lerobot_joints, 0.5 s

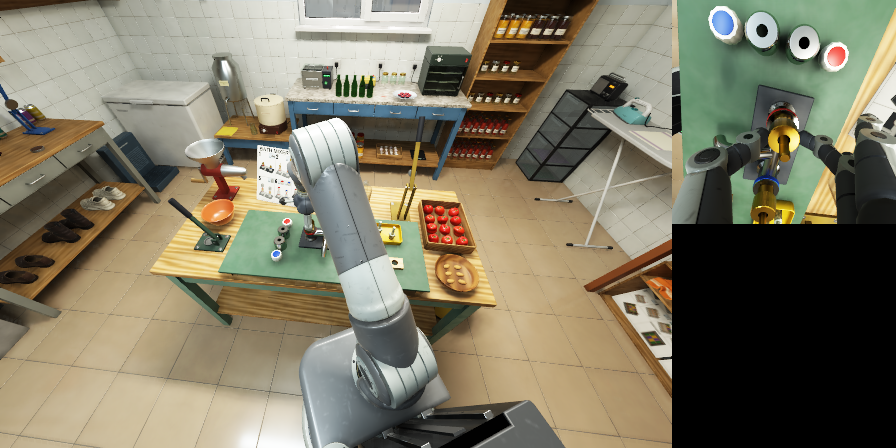R joints -10 40 -9 93 -6 52 -2, 662 29 167, 4 -1 -100, 97 -25 4, 35, tips 0 -31 175, 30 104 173, 0 28 178, -30 94 176. Torso joints 850. Base. Head -19 49. Camera 14 131 897, 62 -21 -75, -33 -94 0
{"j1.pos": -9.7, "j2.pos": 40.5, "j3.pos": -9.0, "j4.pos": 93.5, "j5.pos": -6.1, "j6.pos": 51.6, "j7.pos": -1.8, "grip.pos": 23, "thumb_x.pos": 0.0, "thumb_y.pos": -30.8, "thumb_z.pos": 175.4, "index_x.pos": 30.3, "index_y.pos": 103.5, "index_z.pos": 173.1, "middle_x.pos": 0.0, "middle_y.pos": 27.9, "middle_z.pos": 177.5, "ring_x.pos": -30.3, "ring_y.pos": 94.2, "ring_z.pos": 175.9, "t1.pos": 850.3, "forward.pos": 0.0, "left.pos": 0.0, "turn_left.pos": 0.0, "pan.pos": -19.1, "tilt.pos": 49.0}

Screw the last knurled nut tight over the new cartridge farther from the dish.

{"j1.pos": -22.5, "j2.pos": 44.2, "j3.pos": -26.3, "j4.pos": 91.2, "j5.pos": 5.5, "j6.pos": 57.6, "j7.pos": 52.7, "grip.pos": 13, "thumb_x.pos": 0.0, "thumb_y.pos": -10.4, "thumb_z.pos": 168.2, "index_x.pos": 30.3, "index_y.pos": 109.0, "index_z.pos": 169.4, "middle_x.pos": 0.0, "middle_y.pos": -3.8, "middle_z.pos": 165.5, "ring_x.pos": -30.3, "ring_y.pos": 94.3, "ring_z.pos": 175.8, "t1.pos": 850.5, "forward.pos": 0.1, "left.pos": 0.0, "turn_left.pos": 0.0, "pan.pos": -19.0, "tilt.pos": 49.1}
